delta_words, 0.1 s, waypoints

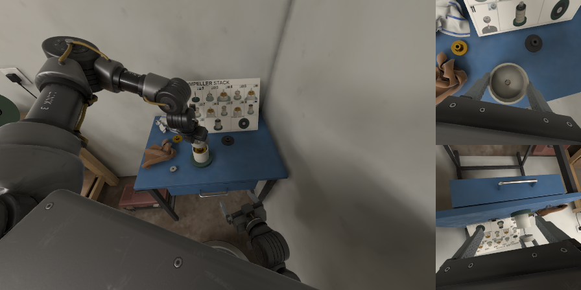R 73 587 210, -34 47 82, -92 0 -38, 110. L -87 496 450, 14 91 39, 94 0 -35, 75. Base. Head 18 50. Camera 1457, 0 77 64, 100 0 0

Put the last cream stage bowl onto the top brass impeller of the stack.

R right 1 near 1 tipaway 1 L down 9 ccw 1 close 6 B501500500 E503497
